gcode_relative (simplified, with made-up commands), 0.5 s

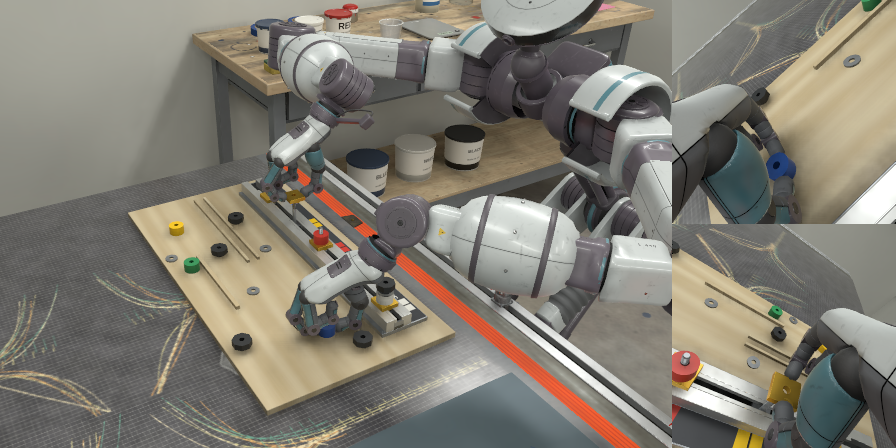R 692 -102 90, 5 -1 -100, 99 -11 5, 15, tips 25 33 133, 26 83 135, 9 55 79. L 804 220 12, 3 -1 -100, -96 27 -3, 11, tips 24 -35 133, 26 -78 135, 9 -55 79. Base. Camera 1296 1041 806, -45 -73 -52, -85 52 1

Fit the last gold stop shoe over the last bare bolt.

T1 G91 G1 X-0.1 Y-0.1 Z-24.3 A0.0 B0.0 C1.0 S0.3
T2 G91 G1 X0.0 Y0.0 Z0.0 A0.0 B0.0 C0.0 S0.0
